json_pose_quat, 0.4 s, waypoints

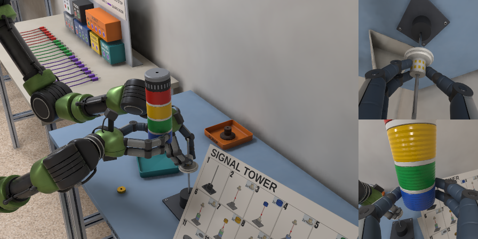R 596 -235 341, 93 36 -9, 36 -93 1, 49, tips 0 -33 145, 12 33 146, -12 33 146. L 666 -87 171, 42 -26 -87, 49 87 -2, 18, tips 0 18 145, 12 -18 147, -12 -15 146. Base. Camera 653 -1173 923, -1 87 -50, 100 -1 -3
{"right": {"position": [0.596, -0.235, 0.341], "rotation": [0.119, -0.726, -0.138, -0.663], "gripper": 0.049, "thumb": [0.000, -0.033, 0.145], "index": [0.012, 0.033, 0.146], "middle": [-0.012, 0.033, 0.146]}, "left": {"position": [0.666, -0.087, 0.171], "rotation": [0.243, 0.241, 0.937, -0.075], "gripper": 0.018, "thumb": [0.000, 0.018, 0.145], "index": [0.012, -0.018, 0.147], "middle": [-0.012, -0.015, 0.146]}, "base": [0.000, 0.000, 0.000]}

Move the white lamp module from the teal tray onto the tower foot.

{"right": {"gripper": 0.035, "thumb": [0.000, -0.007, 0.137], "index": [0.012, 0.011, 0.140], "middle": [-0.012, 0.012, 0.141]}, "left": {"position": [0.664, -0.087, 0.091], "rotation": [0.243, 0.242, 0.936, -0.076], "gripper": 0.002, "thumb": [0.000, 0.003, 0.139], "index": [0.012, -0.004, 0.141], "middle": [-0.012, -0.005, 0.142]}}
